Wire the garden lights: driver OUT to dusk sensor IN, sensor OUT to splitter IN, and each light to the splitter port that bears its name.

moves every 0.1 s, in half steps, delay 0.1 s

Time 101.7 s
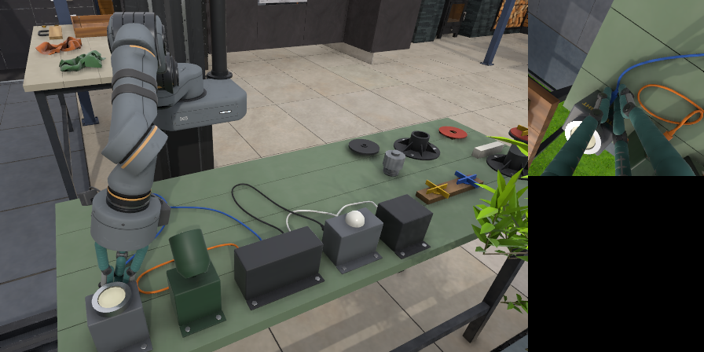C534 R441638356477597488478506597019e446543418

hold
hold
hold
R500490508
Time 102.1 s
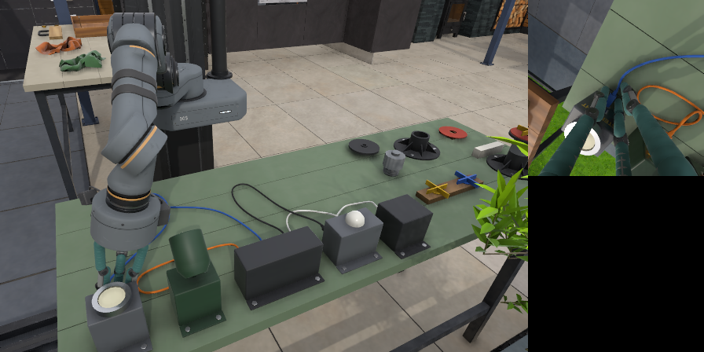C534 R441638357477597489478506597028e446543418

R496478522e486478519
R486464542e477458535
R476452562501502496500
R469438576506502485500
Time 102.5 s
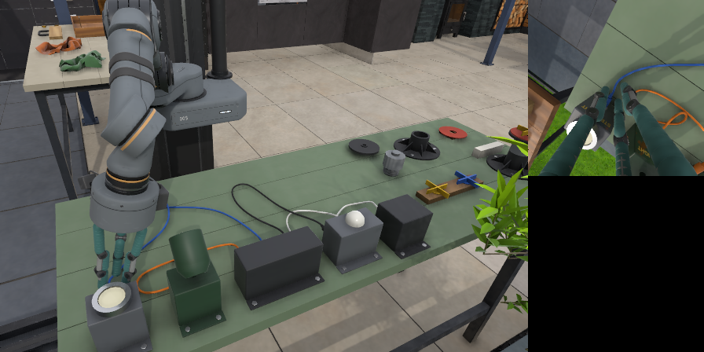C534 R439632363477597488478506597028e443537422

R466428582513500477500
R467428576517500472500
R474436561514502473500
R483454543511502483500
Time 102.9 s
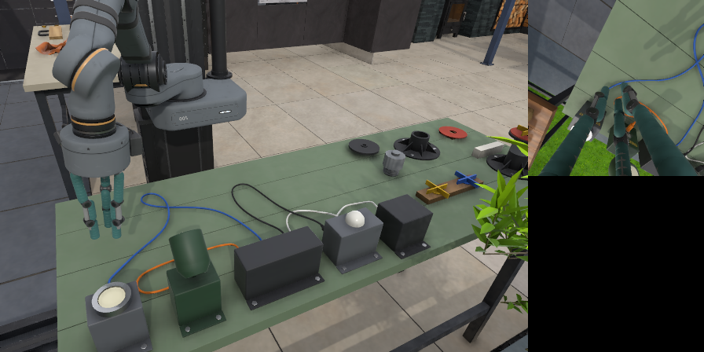C534 R431617380493600496479503598028e431523436

R490472526507500490500
R497488512
hold
hold
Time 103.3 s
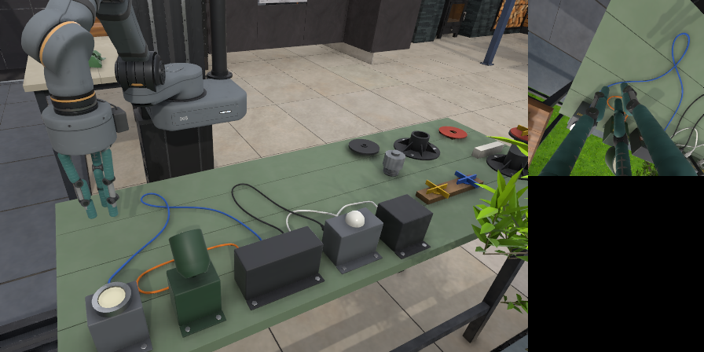C534 R430611385500600500479501598028e425519441

hold
hold
hold
hold
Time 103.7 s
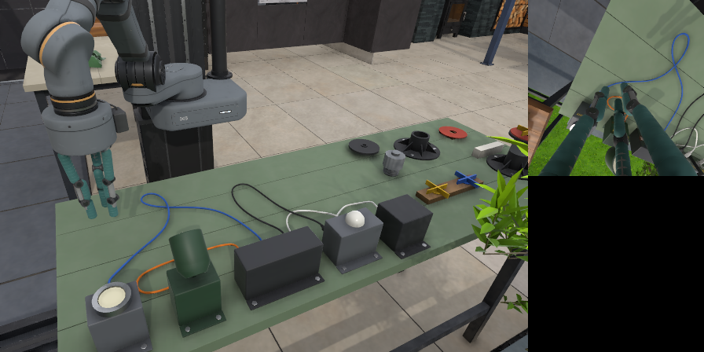C534 R430611384500600500479500598028e425519441

hold
hold
hold
hold
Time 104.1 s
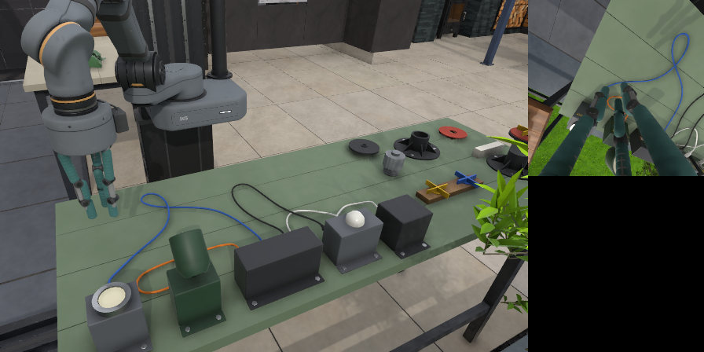C534 R430611384500600500479500598028e425519441

hold
hold
hold
hold
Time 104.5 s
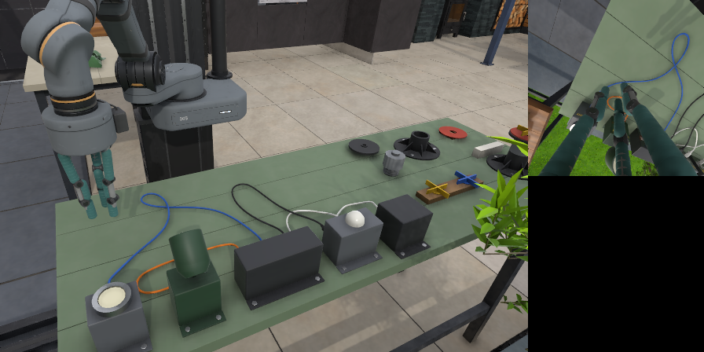C534 R430611384500600500479500598028e425519441

done
